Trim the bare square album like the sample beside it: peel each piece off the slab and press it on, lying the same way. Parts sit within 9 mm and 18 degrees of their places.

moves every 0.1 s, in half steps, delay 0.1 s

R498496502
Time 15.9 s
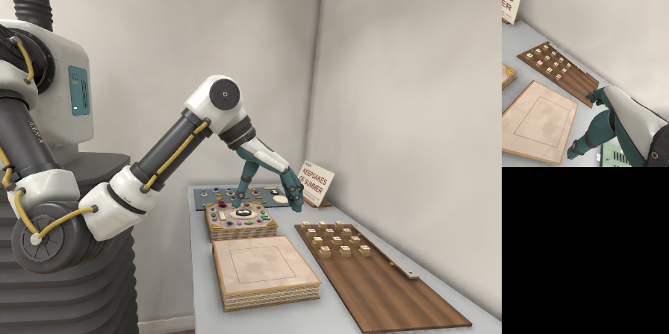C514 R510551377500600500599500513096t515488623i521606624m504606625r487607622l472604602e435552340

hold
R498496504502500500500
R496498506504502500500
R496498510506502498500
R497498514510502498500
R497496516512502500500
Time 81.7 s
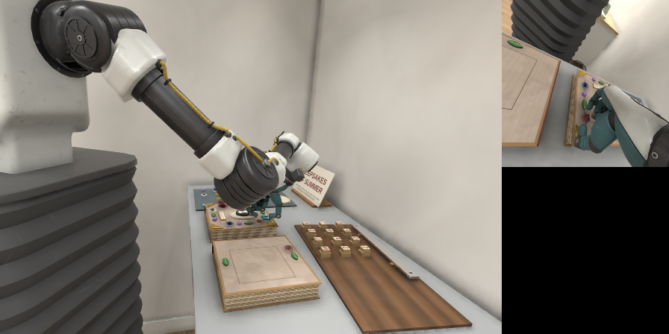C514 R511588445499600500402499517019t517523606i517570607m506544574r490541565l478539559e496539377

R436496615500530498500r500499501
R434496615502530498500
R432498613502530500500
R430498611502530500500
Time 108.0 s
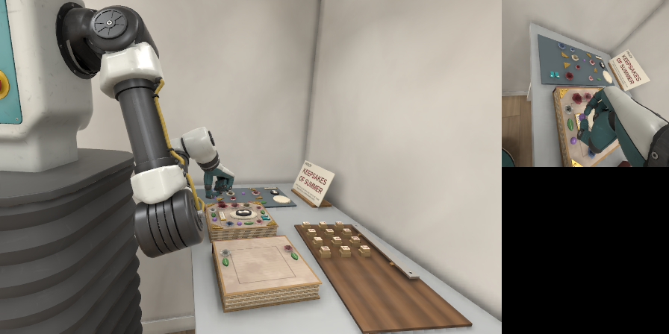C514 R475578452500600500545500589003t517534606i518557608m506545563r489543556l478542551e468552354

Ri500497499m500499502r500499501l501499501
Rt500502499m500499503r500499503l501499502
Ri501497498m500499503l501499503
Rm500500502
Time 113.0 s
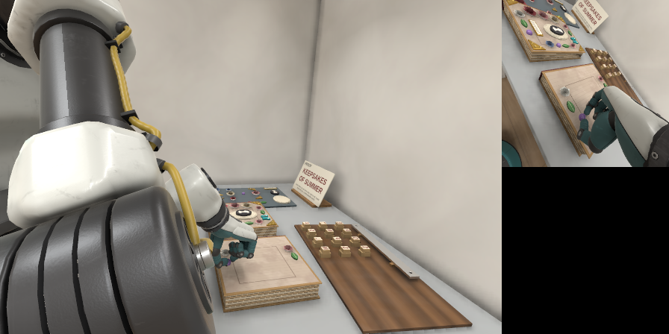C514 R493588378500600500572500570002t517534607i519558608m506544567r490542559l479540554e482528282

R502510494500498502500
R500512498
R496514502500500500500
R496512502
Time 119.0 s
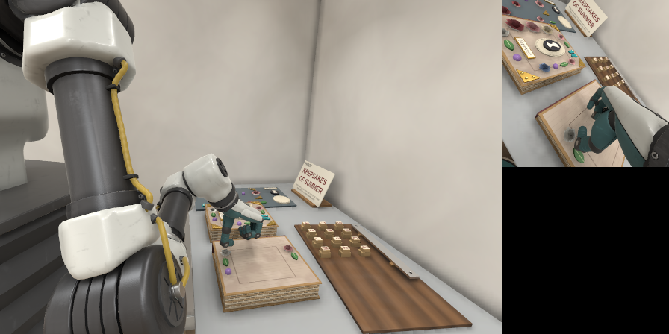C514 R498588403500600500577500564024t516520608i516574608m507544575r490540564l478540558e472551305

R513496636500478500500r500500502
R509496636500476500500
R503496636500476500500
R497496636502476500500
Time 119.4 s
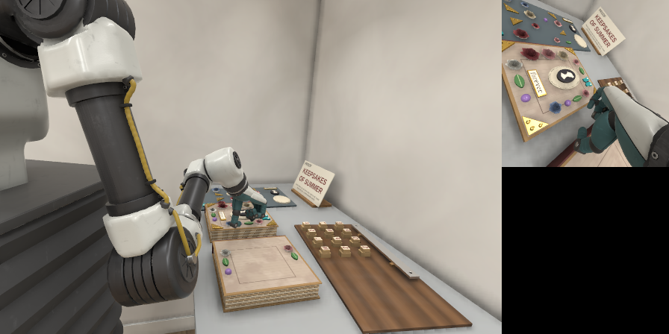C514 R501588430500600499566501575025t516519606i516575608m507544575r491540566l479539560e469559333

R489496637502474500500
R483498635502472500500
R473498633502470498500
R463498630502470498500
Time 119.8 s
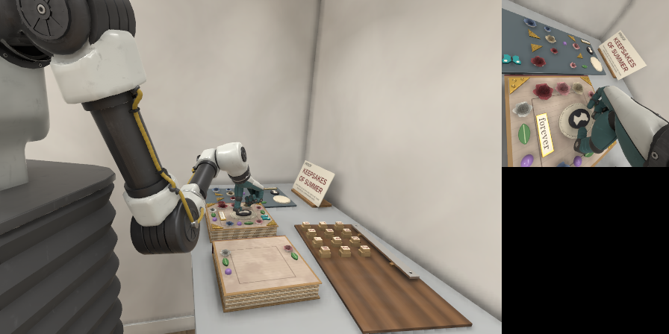C514 R498588461500600499549501587025t516519606i516575608m507544575r491540566l479539560e463556366

R449498624502470500500
R438498615502470500500
R430498605502468500500
R424498595502470500500
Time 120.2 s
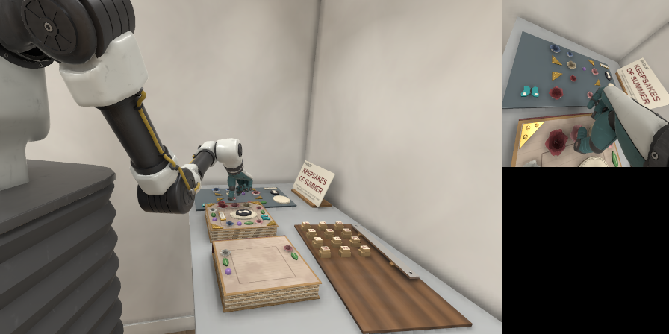C514 R489588483500600499531501595025t516519606i516575608m507544575r491540566l479539560e458549382

R433504571502476500500
R450514544500484500500
R473524519500492500500
R488526504
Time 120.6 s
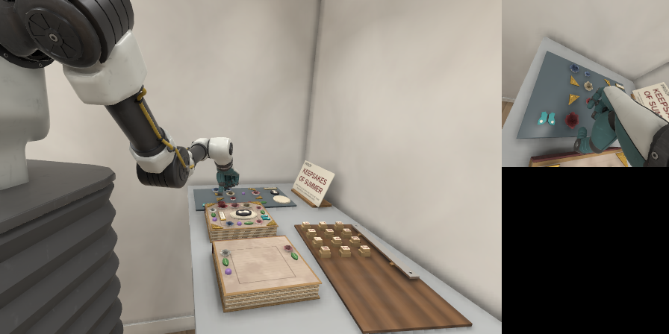C514 R477590496500600498517502599025t516519606i516575608m507544575r491540566l479539560e452539396

R498524498
R500518496
R498510498
R498502498
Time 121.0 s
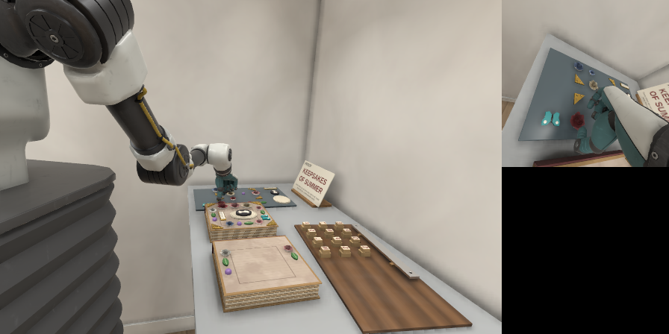C514 R477594497500600499516501599025t516519606i516575608m507544575r491540566l479539560e452538397

hold
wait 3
R500496496
R500496494
hold
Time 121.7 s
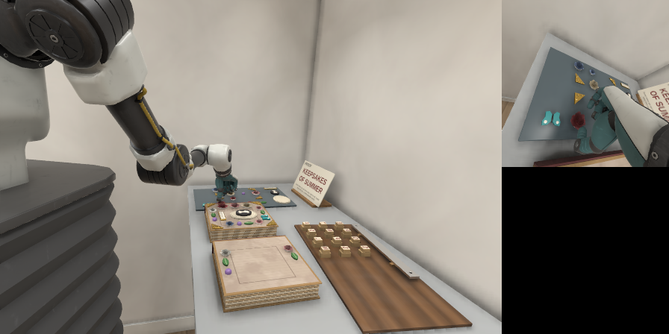C514 R477595497500600499516501599025t516519606i516575608m507544575r491540566l479539560e452538397

R498496496
hold
hold
R496506498502498498500
R496518500
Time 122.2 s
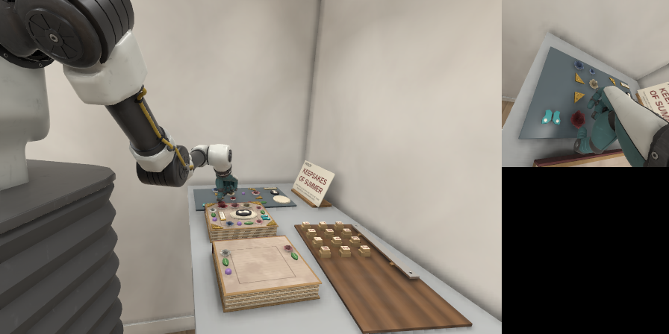C514 R477595496500600499516501599025t516519606i516575608m507544575r491540566l479539560e452538396

R494526498
R496522500
R496518498
R498512498
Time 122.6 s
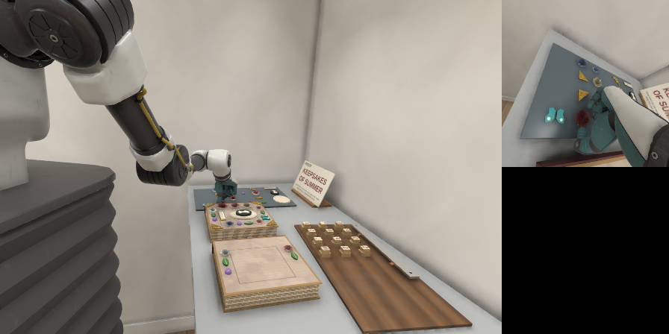C514 R476600497501600500515500599025t516519606i516575608m507544575r491540566l479539560e452538397

hold
hold
hold
Rt501505500i501495500
hold
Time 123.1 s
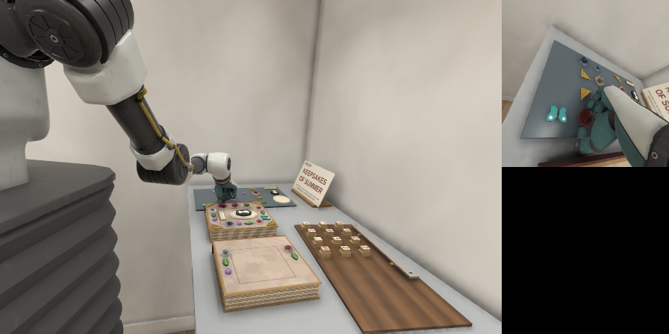C514 R476602496501600500515500599025t516519606i516574607m507544575r491540566l479539560e452538397

hold
Ri500495500
Ri500495500
Rt500502500i499500500
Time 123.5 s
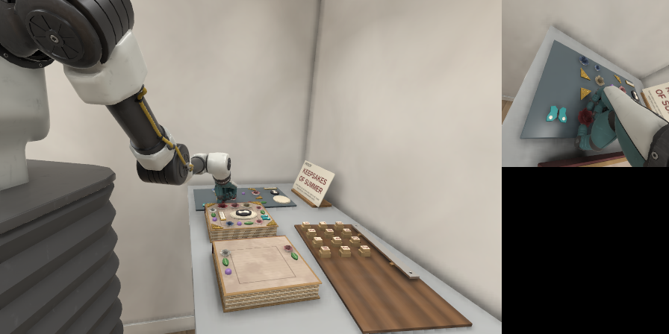C514 R476602497501600500515500599017t517523607i517568608m507544575r491540566l479539560e452538397

Rt500499500i500499500
Rt500502499i501497499m500500498r500500499l500500499
Rt500504498i501494498m500500497r500500497l500500497
Rt500505498i501493497m500500497l501500497
Rt500506498i501492497m500500497r500500497
Rm500500497r500500497l501501497
Rm500500497
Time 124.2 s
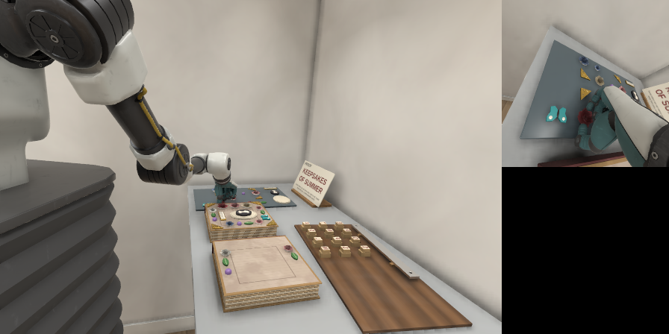C514 R476602496501600500515500599016t517524606i517568608m507544571r491540563l480539557e452538397

Rm500500497r499500497
Rm500500497r499500497l500500498
hold
R498494500m500500497r500501497l500500498
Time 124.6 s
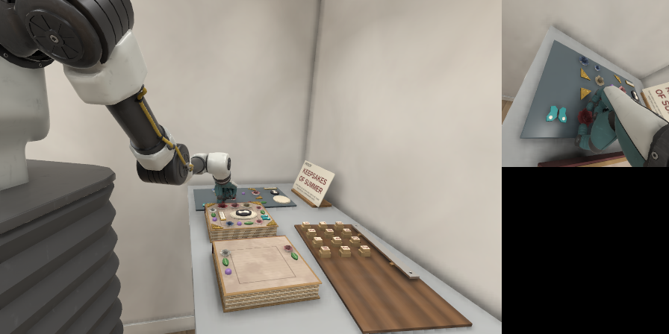C514 R476602496501600500515500599016t517525606i517568608m507544567r490540559l479540554e452538397

R498490500
R498486500
R498480498m500501498r500501499l500501499
R498466496
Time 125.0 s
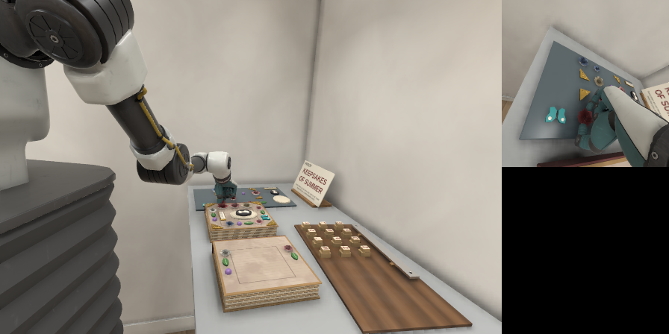C514 R476601497501600500515500599016t517525607i517568608m507544565r490541557l479540552e452538397

R498452496
R500448490500496500500r500501499l500501499
R501450480500492500500
R508456458500480500500
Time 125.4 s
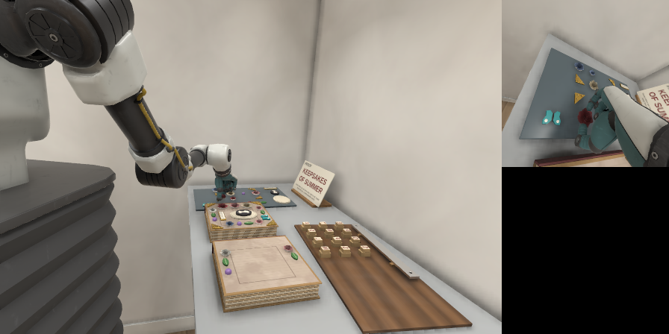C514 R476593496501600500515500599017t517525607i517568608m507545563r490541557l478541551e452539395

R511464435500470500500r499501499
R517474417500460500500
R518480405500454502500
R520488399500450502500
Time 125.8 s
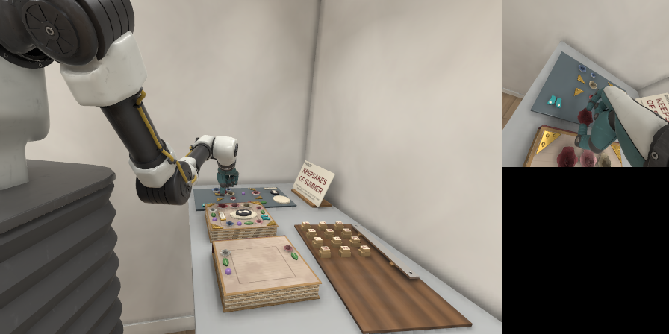C514 R479586482501600501492499600017t517525607i517568608m507545563r490542556l478542551e460549381

R520494399498450500500
R518498401498452500500
R518498403498452502500
R518498403498452502500
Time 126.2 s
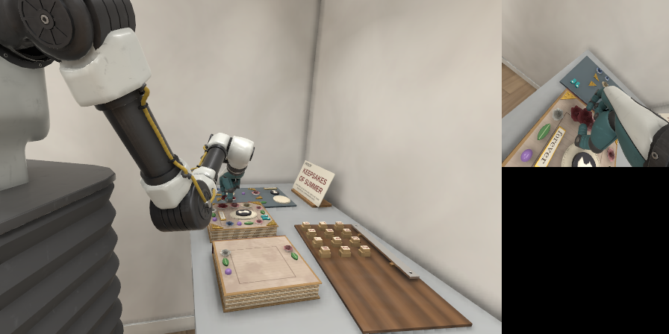C514 R483585465501600501463500593017t517525607i517568608m507545563r490542556l478542551e470552369

R520498403498452502500
R520498401500452502500
R520498401500454502500
R520498399498452500500
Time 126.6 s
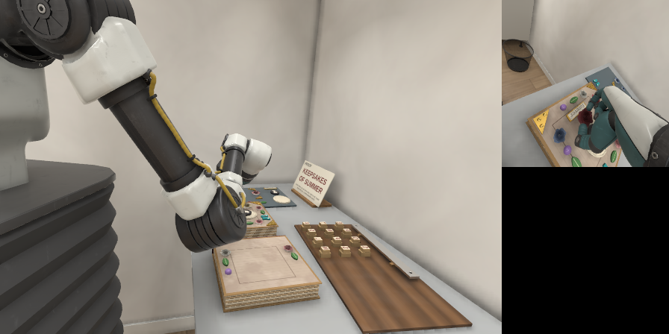C514 R487585446500600501434500575017t517525607i517568608m507545563r490542556l478542551e488550353

R520498399498450500500
R522498397498448502500
R522498397498450502500
R522498399500450502500
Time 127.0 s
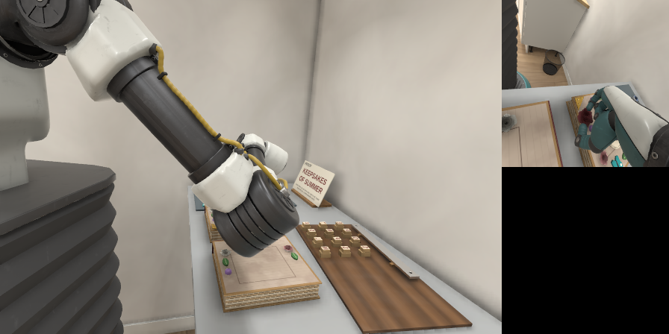C514 R492585422500600500410500544017t517525607i517568608m507545563r490542556l478542551e509533334

R520498407500454502500
R515502429498466500500
R510504456498480500500
R503508482498490500500
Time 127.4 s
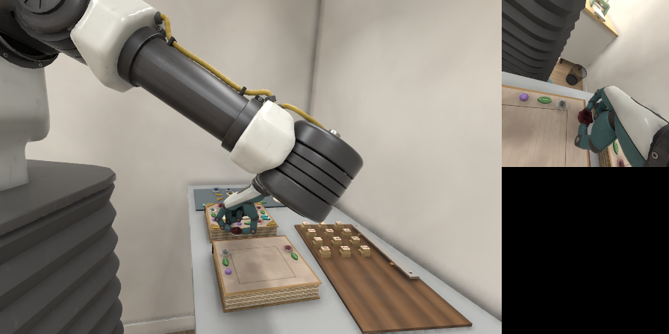C514 R495585406500600500402500519017t517525607i517568608m507545563r490542556l478542551e518520328

R502508494
R498508502
R500504502
hold
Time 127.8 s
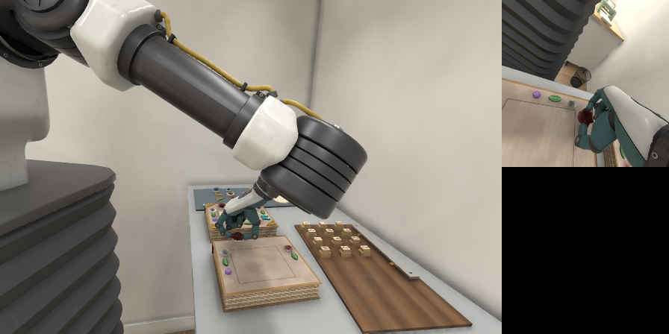C514 R496587404500600500401500515017t517525607i517568608m507545563r490542556l478542551e518520327

hold
R498498500
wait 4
R496498504
hold
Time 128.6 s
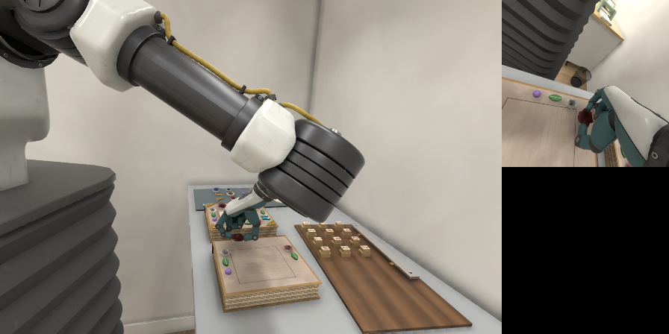C514 R496588404500600500401500515017t517525607i517568608m507545563r490542556l478542551e517521327

hold
hold
R500508502502502500500
R500518502
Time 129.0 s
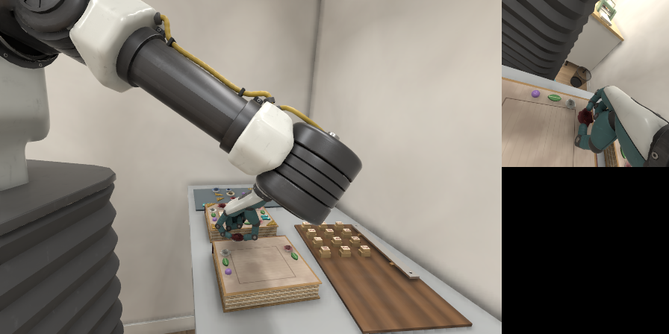C514 R496588404500600500401500515017t517525607i517568608m507545563r490542556l478542551e517522327

R498524502
R496522502
R498516502
R498510502t500504498i501494498
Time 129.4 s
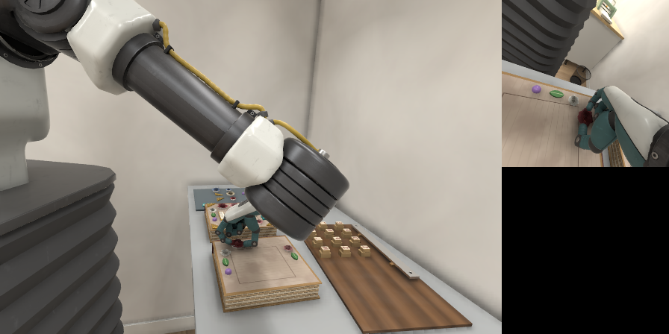C514 R496593405499600500401499516017t517525607i517568608m507545563r490542556l478542551e513527327

Rt500501499i500498499
R498500500t500499500i500501500
Rt500496501i500503500
Ri500504500
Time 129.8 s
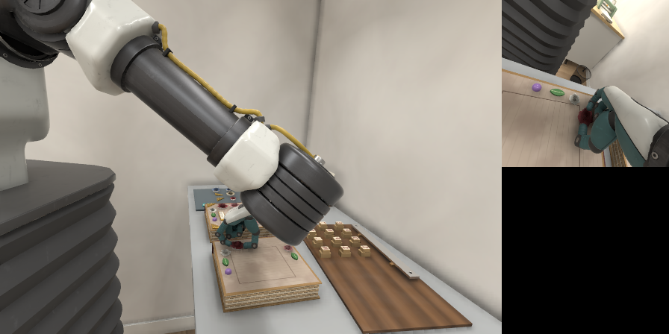C514 R496594405500600500401500516017t517524606i517569608m507545563r490542556l478542551e512528328

Rt500497500
R498498500
R498492500
R498482500t499499500i499501501
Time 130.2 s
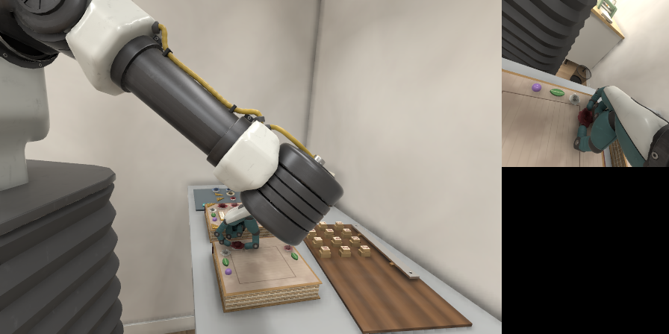C514 R496594405500600500401500516022t517521607i517572607m507545563r490542556l478542551e512528328

R498476502t499500500i499501500m500499503r500499502l500499501
R498478504t500501500m500499506r500498506l501497503
R496486504t500501500r500499505l501498505
R498492504m500500506r500499503
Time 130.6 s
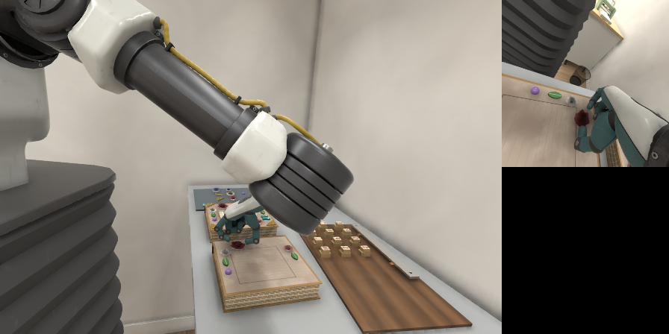C514 R496590405500600500401500516022t516521607i516573608m507544567r490541559l478540553e515525327

R498496502i500499500m500500505r500500502l500500502
Rt501506500i501494500m499500505r500499505l500500505
Rt501512500i501488500
Rt500504500i500499500m500500501l501500503
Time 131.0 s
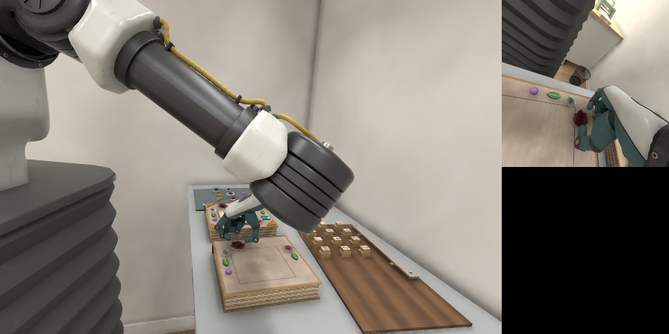C514 R496590405500600500401500516018t517524607i517570608m506544574r490540564l478539558e515524328

Rt500502499i500498499m500500499r500501500l501500499
Rt500503500i500496500m500500501r500500501l501500500
Rt500496499i501496499m500500501r500500501
Rt500499499i501494499m500500498r500500499l500500499
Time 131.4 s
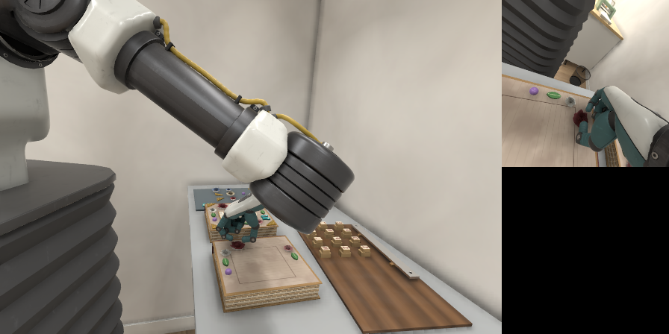C514 R496590405500600500401500516009t517530606i518563608m506543574r490540566l479539559e515524328

Rt500502500i500497500m500501500r500501500l500500501
Rt501503501r500500501
Rt501504501m500500502r500500501l500500501
Rt501500500i500499500m500500501
